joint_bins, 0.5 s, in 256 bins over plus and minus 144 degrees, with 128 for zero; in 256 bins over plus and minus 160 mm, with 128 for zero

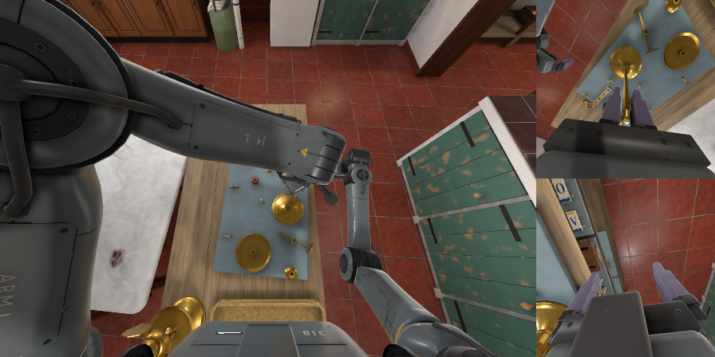R joints 17 3 9 77 1 -94 -11, 523 -331 56, 0 0 -100, 0 -100 0, 94. L joints 125 -12 -124 99 -44 28 -129, 390 -93 317, 0 0 -100, -48 88 0, 21. Torso joints 596. Base. Head 0 69. Camera 216 0 853, 36 0 -93, 0 -100 0

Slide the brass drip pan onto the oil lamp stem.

128 128 128 128 128 128 128 255 136 132 134 133 122 135 136 140 128 128 128 128 128 128
